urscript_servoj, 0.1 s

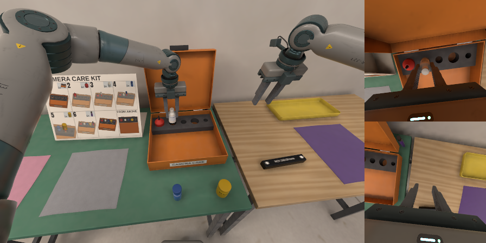R joints 103 55 -90 105 -88 90 -135, 627 -328 209, 20 2 -98, 10 -99 0, 47. L joints 109 12 -121 80 -66 68 -116, 675 48 93, 0 0 -100, 10 -99 0, 35. Torso joints 632. Base. Head 0 44. Camera 139 -2 561, 72 0 -69, 0 -100 0
servoj([1.8027, 0.9522, -1.5703, 1.8312, -1.5373, 1.5770, -2.3617]) # right
rq_move(162) # right
servoj([1.8981, 0.2143, -2.1136, 1.4026, -1.1529, 1.1867, -2.0207]) # left
rq_move(186) # left
set_torso([0.632])
set_base([0.000, 0.000, 0.0000])
set_head([-0.0008, 0.7603])

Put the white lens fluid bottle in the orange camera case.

servoj([1.8024, 0.9518, -1.5704, 1.8303, -1.5373, 1.5771, -2.3621]) # right
servoj([1.8830, 0.2097, -2.1182, 1.4011, -1.1633, 1.1746, -2.0152]) # left
rq_move(198) # left
set_base([0.000, 0.000, -0.0001])
set_head([-0.0028, 0.7576])
